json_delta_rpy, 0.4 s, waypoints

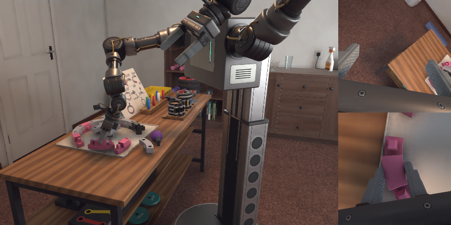R 551 -197 63, 41 -16 -90, -35 -94 1, 33. L 420 377 521, 73 -17 -66, -3 -98 21, 110. Base. Camera 698 1062 597, -35 -88 -31, -93 37 0

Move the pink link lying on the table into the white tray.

{"right": {"position": {"x": 0.2, "y": -0.9, "z": -9.1}, "rotation": {"roll": 0.1, "pitch": -0.2, "yaw": 0.0}, "grip": 0.00}, "left": {"position": {"x": -0.4, "y": -0.9, "z": 1.0}, "rotation": {"roll": 0.1, "pitch": -0.1, "yaw": 0.0}}, "base": {"forward": 0.3, "left": 0.0, "turn_left": 0.0}}
